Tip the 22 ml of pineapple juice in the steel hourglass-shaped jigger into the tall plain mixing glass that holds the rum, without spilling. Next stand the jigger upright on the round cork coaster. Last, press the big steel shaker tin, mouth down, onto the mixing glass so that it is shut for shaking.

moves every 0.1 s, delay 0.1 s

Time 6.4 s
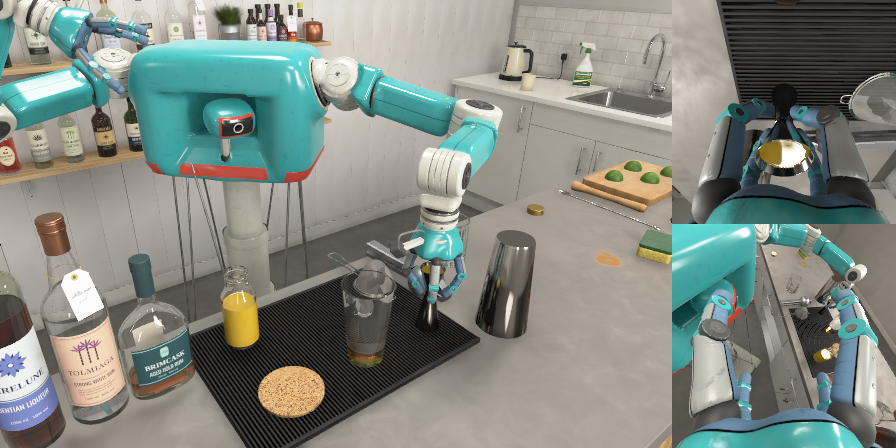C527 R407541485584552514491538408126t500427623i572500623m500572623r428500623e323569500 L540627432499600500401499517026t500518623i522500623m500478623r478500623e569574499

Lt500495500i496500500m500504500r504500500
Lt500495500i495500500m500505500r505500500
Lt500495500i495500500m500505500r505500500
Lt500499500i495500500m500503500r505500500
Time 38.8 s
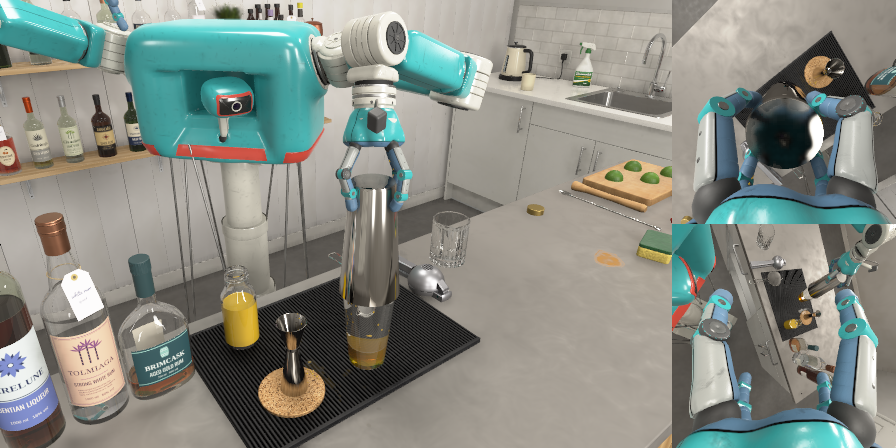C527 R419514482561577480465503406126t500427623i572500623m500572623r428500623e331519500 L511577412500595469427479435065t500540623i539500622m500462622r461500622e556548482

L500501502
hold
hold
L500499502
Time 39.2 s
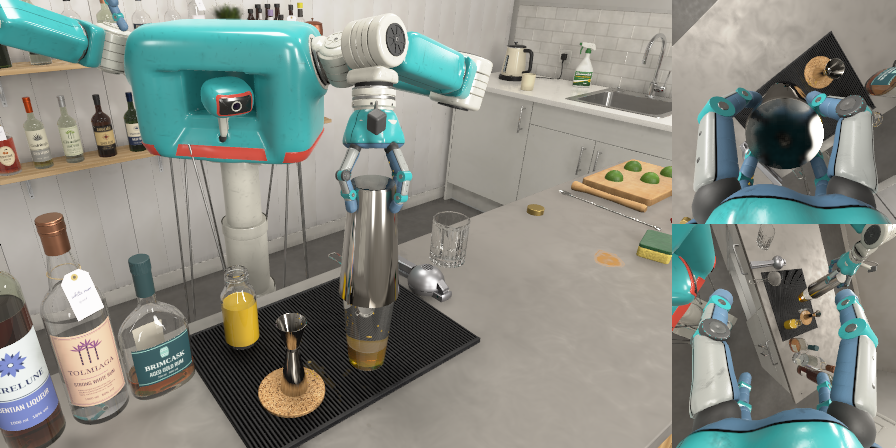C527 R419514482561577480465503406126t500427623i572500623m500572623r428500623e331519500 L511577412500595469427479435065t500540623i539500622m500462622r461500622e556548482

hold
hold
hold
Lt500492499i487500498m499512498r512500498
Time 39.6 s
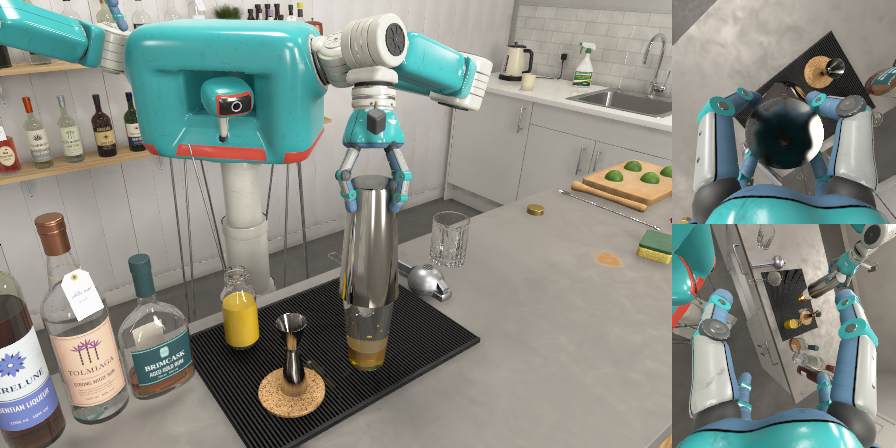C527 R419514482561577480465503406126t500427623i572500623m500572623r428500623e331519500 L511577412500595469427479435065t500540623i539500622m500462622r461500622e556548482

Lt500500501i499500500m500501500r501500500
Lt500501500i501500500m500499500r499500500
Lt500502500i502500500m500497500r497500500
Lt500503499i503500500m500496500r497500500
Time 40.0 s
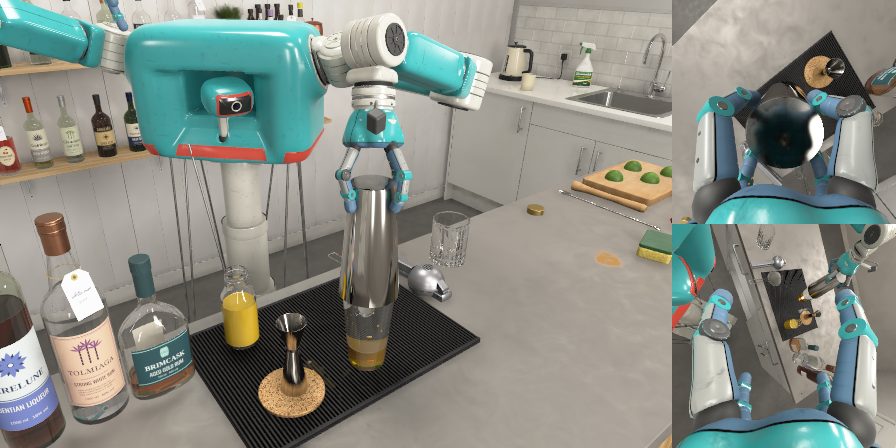C527 R419514482561577480465503406126t500427623i572500623m500572623r428500623e331519500 L511577413500595469427479435067t500541623i540500623m500461622r460500622e556548482

Lt500507499i508500500m500491500r492500500
Lt500515500i517500500m500484501r484500501
Lt500518500i519500500m500481501r481500501
Lt500513500i513500500
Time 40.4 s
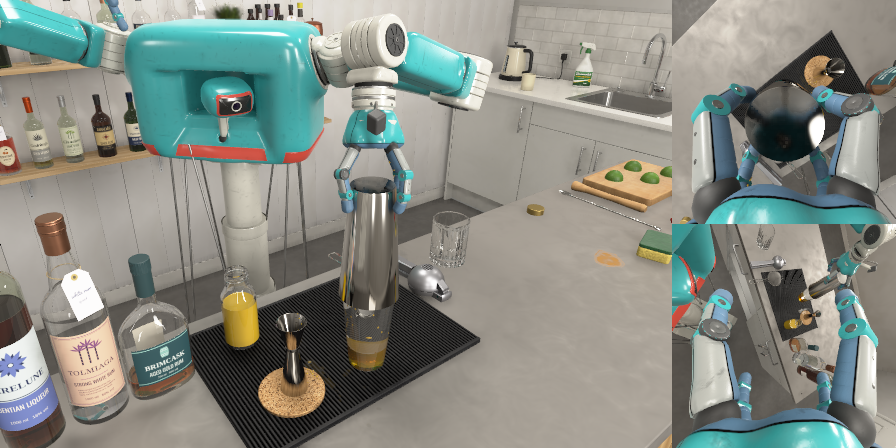C527 R419514482561577480465503406126t500427623i572500623m500572623r428500623e331519500 L511578413500595469427479435085t500550623i549500623m500452623r452500623e556548483

L500499501t500506500
Li502500500r497500500
hold
hold
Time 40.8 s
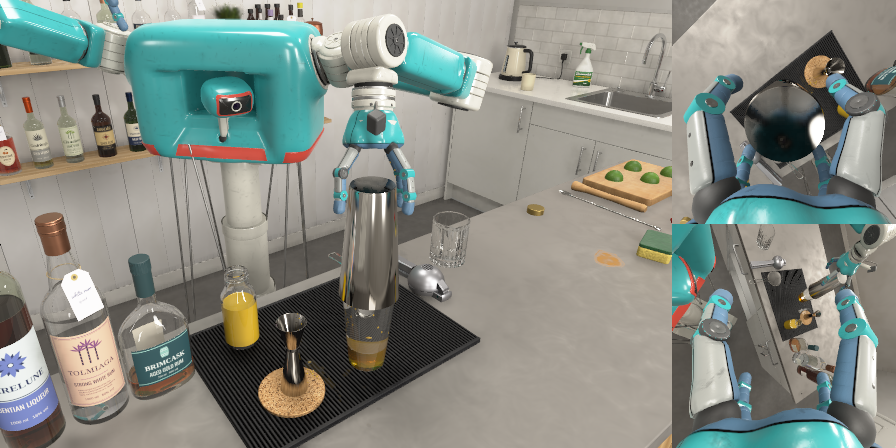C527 R419514482561577480465503406126t500427623i572500623m500572623r428500623e331519500 L511578413500595469427479435111t500563623i562500623m500438623r438500623e556548483

hold
L500494504
L500485509
L501475516
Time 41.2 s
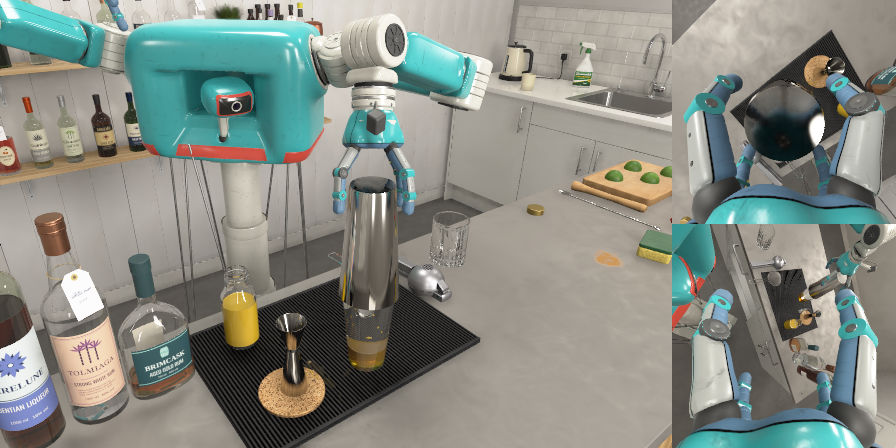C527 R419514482561577480465503406126t500427623i572500623m500572623r428500623e331519500 L511577413500595469427479435112t500563623i562500623m500438623r437500623e556548483

L501467523
L500465530
L500468536e513478515
L500474534e513477517
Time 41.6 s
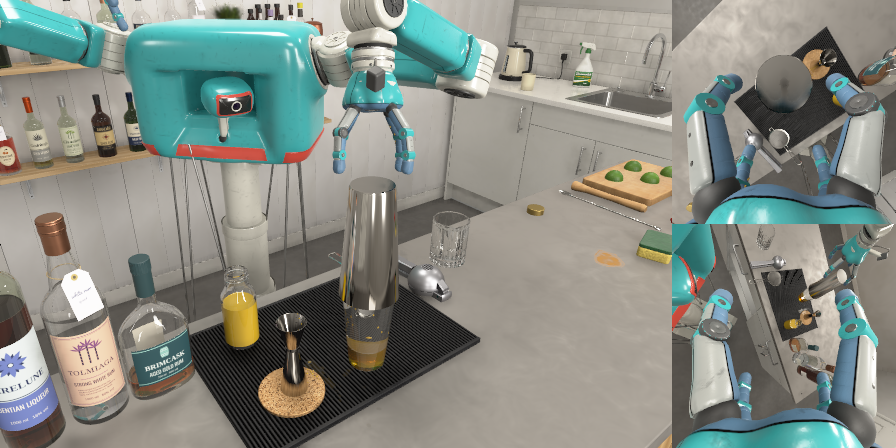C527 R419514482561577480465503406126t500427623i572500623m500572623r428500623e331519500 L511565422500595469427479435112t500563623i562500623m500438623r437500623e559542486

L501481527e508484512
L500490517
L500495507
hold
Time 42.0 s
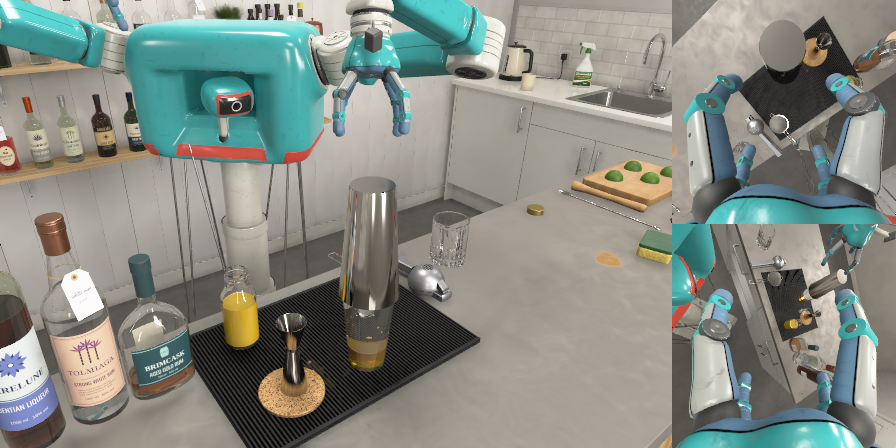C527 R419514483561577480465503406126t500427623i572500623m500572623r428500623e331519500 L511556434500595469427479435112t500563623i562500623m500438623r437500623e563535491

hold
hold
hold
hold
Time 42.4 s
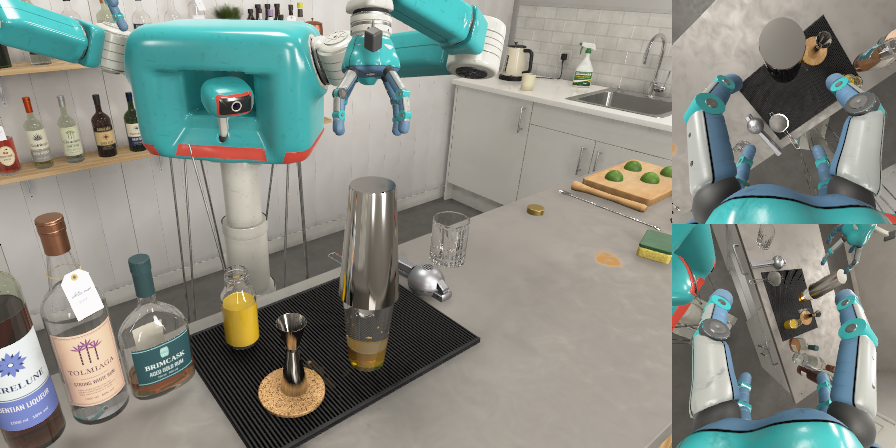C527 R419514483561577480465503406126t500427623i572500623m500572623r428500623e331519500 L511556434500595469427479435112t500563623i562500623m500438623r437500623e563535492

L500498501
hold
hold
hold
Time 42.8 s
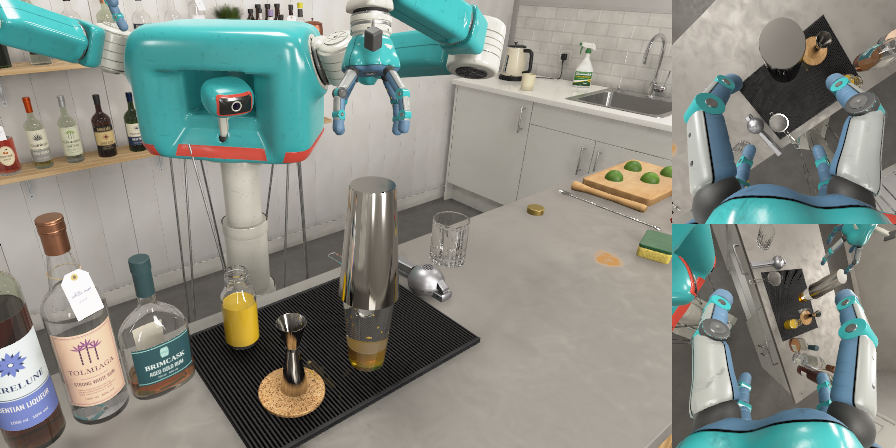C527 R419514482561577480465503406126t500427623i572500623m500572623r428500623e331519500 L511556434500595469427479435112t500563623i562500623m500438623r437500623e563535492

hold
hold
hold
hold
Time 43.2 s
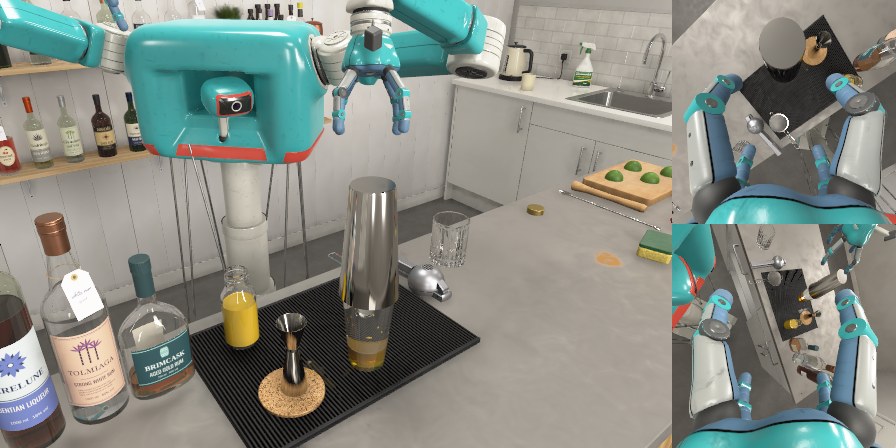C527 R419514483561577480465503406126t500427623i572500623m500572623r428500623e331519500 L511556434500595469427479435112t500563623i562500623m500438623r437500623e563535492

hold
hold
